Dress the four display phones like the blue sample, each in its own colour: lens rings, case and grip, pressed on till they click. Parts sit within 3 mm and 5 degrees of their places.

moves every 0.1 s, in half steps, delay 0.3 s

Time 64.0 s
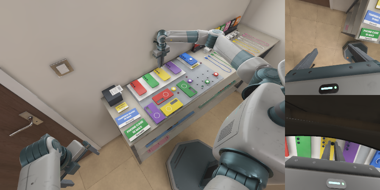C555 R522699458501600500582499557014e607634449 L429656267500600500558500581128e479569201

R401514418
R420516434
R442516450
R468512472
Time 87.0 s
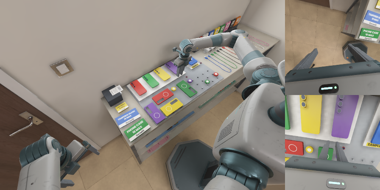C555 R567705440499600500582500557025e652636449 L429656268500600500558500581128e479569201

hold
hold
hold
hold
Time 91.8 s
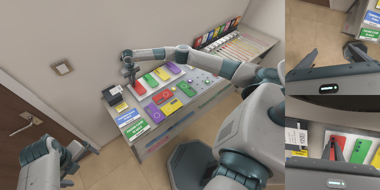C555 R468703417500600500582500557014e554637419 L429656267500600500558500581128e479569201

R504516499
R503520500
R503524500
R503528500
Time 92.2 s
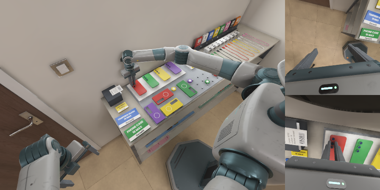C555 R468705417500600500582500557014e554638419 L429656267500600500558500581128e479569201

R501530501
R501522501
R501504501
R501494501
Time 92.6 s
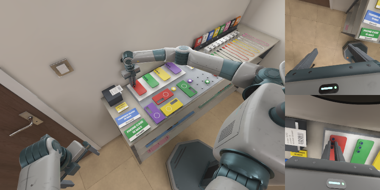C555 R468705417500600501582500557014e554638419 L430656267500600500558500581128e479569201

R503492500
hold
hold
hold
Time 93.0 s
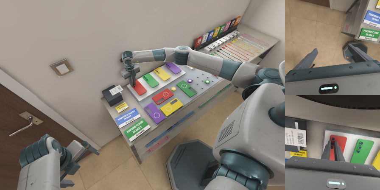C555 R468705417501600500582499557014e553638418 L429656267500600500558500581128e479569201

hold
R501492501499500501511
R501496501
hold
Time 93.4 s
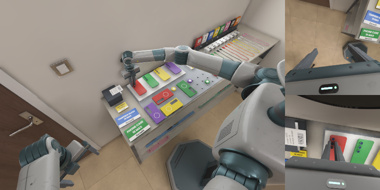C555 R468705417501600500582499557014e554638419 L429656267500600500558500581128e479569201

R504502499
R506498500
R511482503500502500500
R524466509500506500500
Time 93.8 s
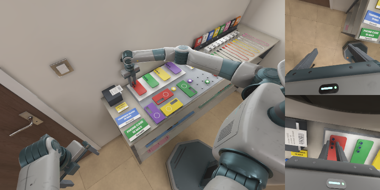C555 R468705417500600500582500557025e554638419 L429656267500600500558500581128e479569201

R557458524500516500500
R593462539500524500500
R623470551500532500500
R635474555500534500500
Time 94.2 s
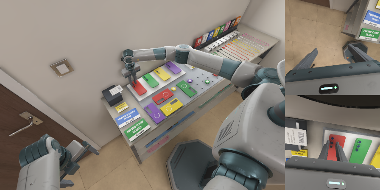C555 R470702418500600500583500556025e555637420 L429656267500600500558500581128e479569201

R638476558499536499500
R637478557499536499500
R637480557499536499500
R640482557499536499500
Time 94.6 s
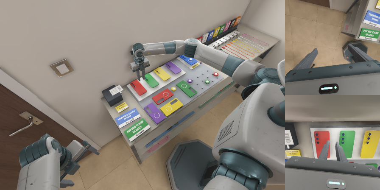C555 R490697427500600501592500539025e575637436 L429656268500600500558500581128e479569201

R641484558499536499500
R640486557499538499500
R640486557499536499500
R637488557499536499500
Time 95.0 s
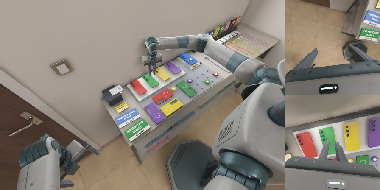C555 R509694435500600501597500523025e591636444 L429656267500600500558500581128e479569201

R637488557499536499500
R637490557499536499500
R638492555500536500500
R638492558500536500500
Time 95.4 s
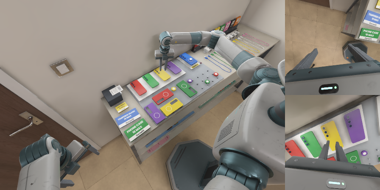C555 R530692444500600500600500503025e612636450 L429656267500600500558500581128e479569201

R637494557500536500500
R637496557499536499500
R637500557499536499500
R637502557500536500500
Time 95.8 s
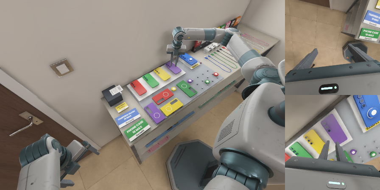C555 R552691454499600500598501483025e635634452 L429656268500600500558500581128e479569201

R637504557501536499500
R638506555501536499500
R637512554499536499500
R635518555500536500500
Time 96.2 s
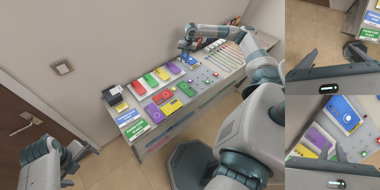C555 R576691464499600500592501461025e660630448 L429656268500600500558500581128e479569201

R633528556500536500500
R631536554501534499500
R621552550501532499500
R608566543501528499500
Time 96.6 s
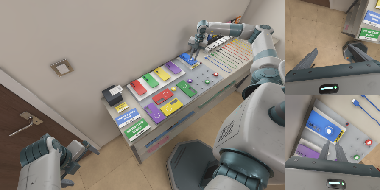C555 R598694473499600500582500443025e677626441 L429656268500600500558500581128e479569201

R577568530500520500500
R547560518500512500500
R521540507
R509520503
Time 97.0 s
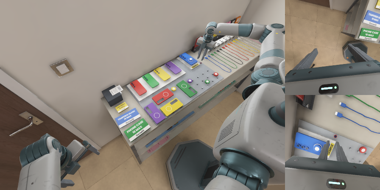C555 R615704481500600500572500431025e687623436 L429656268500600500558500581128e479569201

hold
hold
hold
R501510496
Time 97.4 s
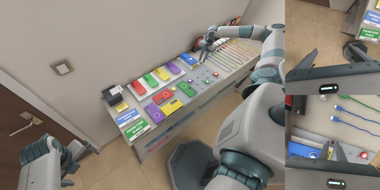C555 R618709482500600500571500429025e687623436 L429656268500600500558500581128e479569201

R501522493
R501528493
R500524494
hold
hold
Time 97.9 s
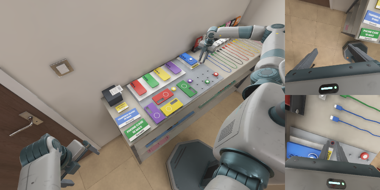C555 R618711482500600500571500429025e687623436 L429656268500600500558500581128e479569201

hold
R501498499500502500481
hold
hold
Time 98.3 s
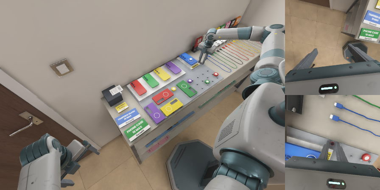C555 R618714481500600500571500429025e687624436 L429656268500600500558500581128e479569201

hold
R500494497
R500478497
R494454494501498501500
R476426488501492501500
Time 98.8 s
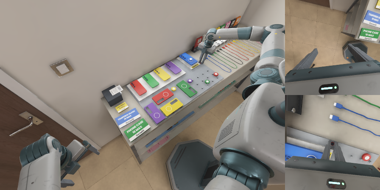C555 R618714481500600500570500429015e687624436 L429656268500600500558500581128e479569201

R451406475500486500500
R426404462500478500500
R404412452499474499500
R390428447500470500500
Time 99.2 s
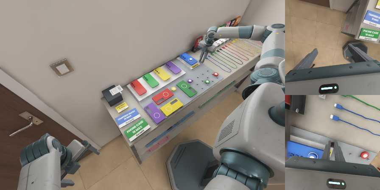C555 R616707481499600500571501430015e687622436 L429656268500600500558500581128e479569201

R382440444500468500500
R377450443500466500500
R376456441500466500500
R374462440500466500500e389522540
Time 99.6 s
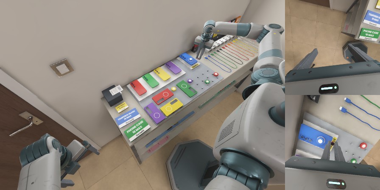C555 R603695475500600500579500439015e681625439 L429656268500600500558500581128e479569201

R373468439500464500500
R373472439500464500500
R370474439500464500500
R372478440500464500500
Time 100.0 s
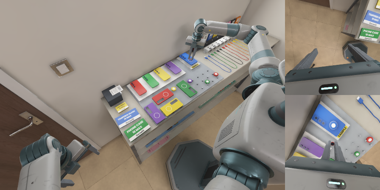C555 R583687466500600500589500455015e666629446 L429656268500600500558500581128e479569201

R370482439500464500500
R372486437501464501500
R372488437500464503500e364504503
R370492436500464503500e368482498
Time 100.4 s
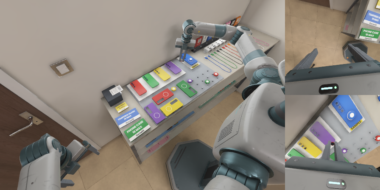C555 R560683455500600500597500476015e641633451 L429656268500600500558500581128e479569201

R370494439500464500500
R370496439500464500500
R372500437501464501500
R372504437501464501500
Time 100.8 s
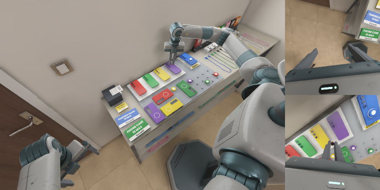C555 R539682445500600500600500496015e619631451 L429656268500600500558500581128e479569201

R372506437501466501500
R372510437500466503500
R372514437500466503500
R373522439500464503500
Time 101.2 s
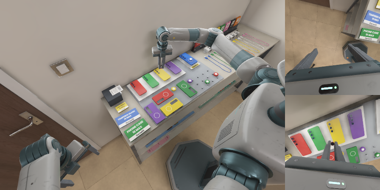C555 R518682436501600500599499516015e598631447 L429656268500600500558500581128e479569201

R374528440501464501500
R376536441501466501500
R380546443501466501500
R392562448500470503500
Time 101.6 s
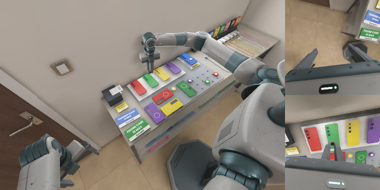C555 R497685426501600500594500535015e578632438 L429656267500600500558500581128e479569201

R406576454500472503500
R434576470
R461566482501488501500
R486542495
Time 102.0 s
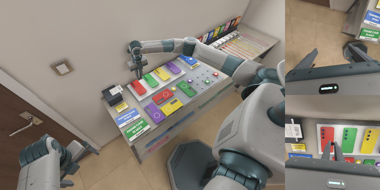C555 R478692417501600500586499551015e561634426 L429656267500600500558500581128e480569201

hold
hold
R503500500
hold
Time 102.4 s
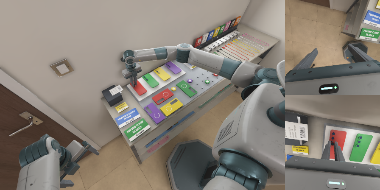C555 R471703413501600500582499557015e556638421 L429656267500600500558500581128e480569201

hold
R503504500
R504508499
R504514499
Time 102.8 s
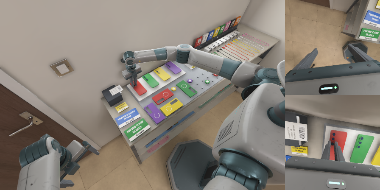C555 R471703413500600500582500557015e556638421 L429656267500600500558500581128e480569201

R503518500
R503522500
R503526500
R503528500
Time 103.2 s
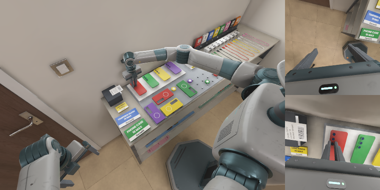C555 R471705413500600500582500557015e556638421 L429656267500600500558500581128e480569201

hold
R503512500
R503498500
R503494500
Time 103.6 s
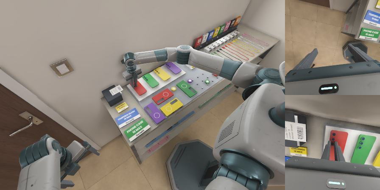C555 R471705413500600501582500557015e556639421 L430656267500600500558500581128e479569201

hold
hold
hold
hold
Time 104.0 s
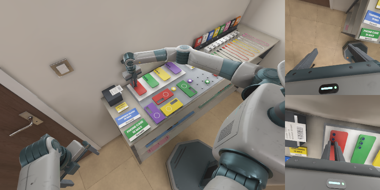C555 R471705413501600500582499557015e556639421 L429656268500600500558500581128e479569201

hold
R503496500499500501511
R503498500
R503498500
R503496500
